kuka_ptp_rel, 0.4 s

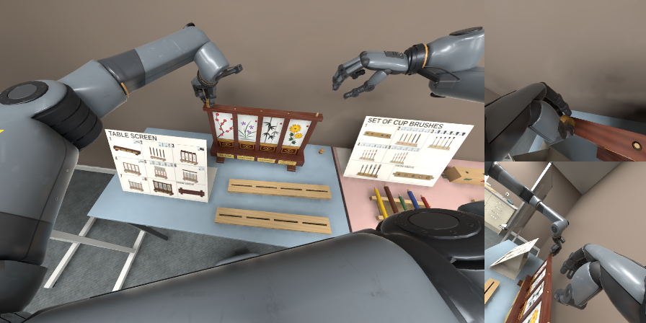R joints 35 115 -59 92 7 66 77, 499 -402 453, 24 43 -87, 44 75 49, 31, tips 17 23 124, 26 70 124, 6 70 124, -13 40 67. L joints 90 27 -74 58 -127 79 -102, 707 -2 330, 7 2 -100, -90 -42 -7, 16, tips 16 -29 123, 25 -61 125, 6 -62 124, -13 -42 59. Torso joints 759. Base. Head -12 55. Camera 120 -15 723, 56 -12 -82, -21 -98 0

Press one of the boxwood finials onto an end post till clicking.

R: PTP_REL {A1 -0.03, A2 0.24, A3 -0.09, A4 0.22, A5 0.20, A6 -0.01, A7 -0.18}
L: PTP_REL {A1 0.02, A2 0.15, A3 -0.01, A4 0.32, A5 0.00, A6 0.10, A7 0.15}
L: GRIP(37.7)
L: SET_thumb({thumb_x -0.1, thumb_y 8.7, thumb_z 0.1})
L: SET_index({index_x 1.4, index_y -10.7, index_z -0.6})
L: SET_middle({middle_x 0.0, middle_y -9.9, middle_z 0.0})
L: SET_ring({ring_x 0.0, ring_y 2.1, ring_z 6.3})
